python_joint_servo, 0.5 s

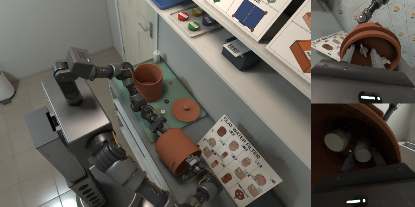R joints 35 59 -54 83 -55 61 95, 433 -287 150, -6 100 -8, -19 6 98, 51. L joints 62 8 -128 86 44 10 -155, 428 -164 142, 7 -99 8, -75 -10 -65, 47. Torso joints 851. Base. Camera 30 -645 1317, 32 49 -81, 85 -53 1
right.servo_j([0.616, 1.027, -0.939, 1.447, -0.961, 1.071, 1.665])
right.gripper.move(0.051)
left.servo_j([1.089, 0.147, -2.227, 1.501, 0.762, 0.173, -2.704])
left.gripper.move(0.047)
torso.move(0.851)
base.move(0.000, 0.000, 0.000)

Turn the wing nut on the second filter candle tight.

right.servo_j([0.611, 1.025, -0.936, 1.445, -0.958, 1.082, 1.665])
right.gripper.move(0.041)
left.servo_j([1.011, 0.209, -2.043, 1.534, 0.569, 0.218, -1.883])
